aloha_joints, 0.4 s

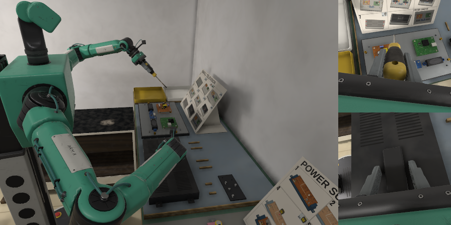R joints 59 70 -77 116 -73 45 -50, 501 -225 69, 13 70 -70, 98 -18 0, 52. L joints 85 80 -71 117 -91 58 9, 588 359 300, 62 -35 -70, -51 -86 -1, 33. Torso joints 652. Base. Camera 231 -962 684, 31 84 -45, 94 -34 3
[1.492, 1.388, -1.240, 2.050, -1.595, 1.017, 0.156, 0.30, 1.025, 1.222, -1.335, 2.023, -1.277, 0.788, -0.874, 0.47, 0.652, 0.000, 0.000, 0.000]

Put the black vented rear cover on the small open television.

[1.492, 1.389, -1.240, 2.050, -1.595, 1.016, 0.156, 0.00, 1.016, 1.220, -1.339, 2.020, -1.282, 0.779, -0.880, 0.47, 0.652, 0.000, 0.000, 0.000]
